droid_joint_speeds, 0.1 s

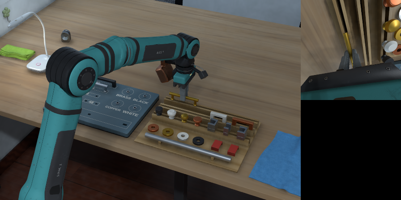R joints 24 19 91 0 70 -105, 763 -320 811, 0 0 -100, -99 17 0, 11. Camera -801 -661 1935, 78 24 -58, 28 -96 -2

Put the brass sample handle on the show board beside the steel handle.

[-0.05, -0.10, -0.17, 0.00, 0.27, 0.05, 1.00]
